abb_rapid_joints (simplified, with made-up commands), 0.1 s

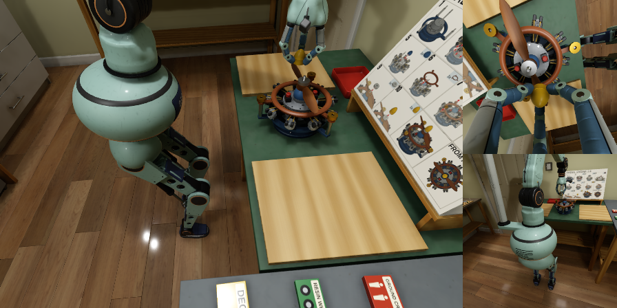R joints 16 15 108 3 50 -149, 418 -122 994, -1 0 -100, -65 76 1, 25, tips 0 -20 146, 17 10 145, -18 10 145. Torso joints 268. Base. Camera 204 -758 1342, 2 67 -74, 100 -8 -4
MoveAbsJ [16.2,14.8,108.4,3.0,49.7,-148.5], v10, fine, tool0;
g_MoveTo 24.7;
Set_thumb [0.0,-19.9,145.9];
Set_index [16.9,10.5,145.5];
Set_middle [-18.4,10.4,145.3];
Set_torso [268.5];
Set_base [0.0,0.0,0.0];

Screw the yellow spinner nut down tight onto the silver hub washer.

MoveAbsJ [19.2,17.4,105.6,3.0,49.6,-163.0], v300, fine, tool0;
g_MoveTo 9.7;
Set_thumb [0.0,0.8,135.3];
Set_index [-7.0,-3.6,129.4];
Set_middle [6.0,-3.4,130.1];
Set_base [-0.1,0.0,0.0];
